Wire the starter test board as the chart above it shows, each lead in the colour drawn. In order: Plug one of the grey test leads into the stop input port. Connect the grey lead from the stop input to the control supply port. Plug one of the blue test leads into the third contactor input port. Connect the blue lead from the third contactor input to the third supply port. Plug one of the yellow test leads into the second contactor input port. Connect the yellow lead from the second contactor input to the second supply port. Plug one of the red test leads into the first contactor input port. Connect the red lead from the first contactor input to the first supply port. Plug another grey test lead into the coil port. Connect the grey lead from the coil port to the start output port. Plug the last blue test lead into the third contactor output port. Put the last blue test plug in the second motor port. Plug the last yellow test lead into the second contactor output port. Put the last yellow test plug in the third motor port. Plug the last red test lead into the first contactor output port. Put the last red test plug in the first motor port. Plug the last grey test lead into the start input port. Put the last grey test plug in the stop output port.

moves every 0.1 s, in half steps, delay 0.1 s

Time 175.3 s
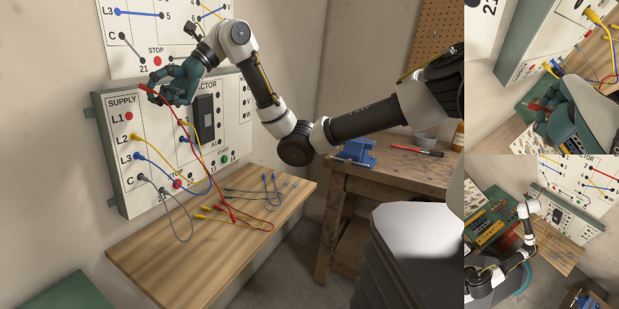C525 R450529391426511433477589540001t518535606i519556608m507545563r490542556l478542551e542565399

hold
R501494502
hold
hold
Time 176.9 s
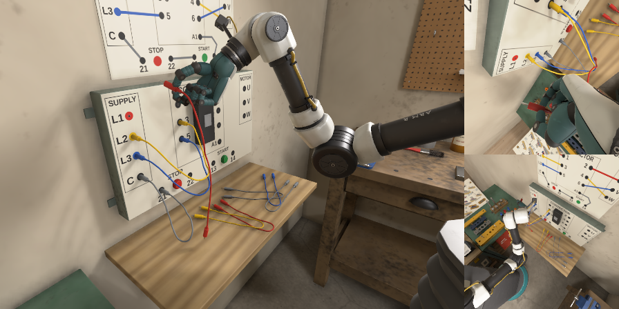C525 R468527381420510441480588542001t518535606i519556608m507545563r490542556l478542551e557564383

hold
hold
hold
hold
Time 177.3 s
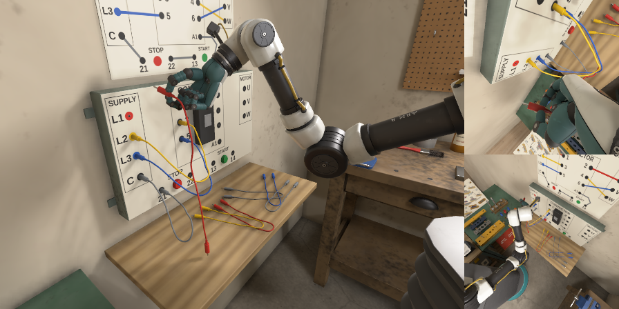C525 R463530385420511441481589542001t518535606i519556608m507545563r490542556l478542551e557564383

hold
hold
hold
Rt501515492r500501500
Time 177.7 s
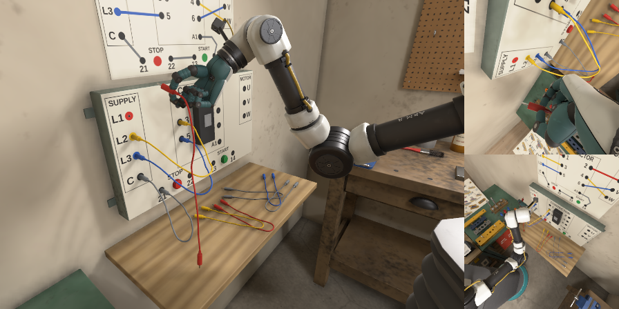C525 R465529383420511441481589542001t518535606i519556608m507545563r490542556l478542551e557564383

hold
hold
hold
hold
